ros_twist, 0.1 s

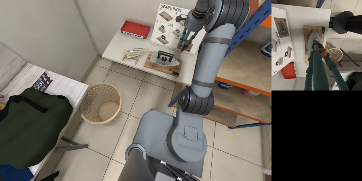R 646 104 245, -1 0 -100, -70 -72 0, 38. Base. Camera -5 190 810, 37 15 -92, 36 -93 0

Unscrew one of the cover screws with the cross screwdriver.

twist: {linear: {x: -0.003, y: 0.001, z: 0.008}, angular: {x: -0.04, y: -0.01, z: -2.25}}
gripper: {position: 0.024}
cmd_vel: {linear: {x: 0.000, y: 0.000}, angular: {z: 0.00}}
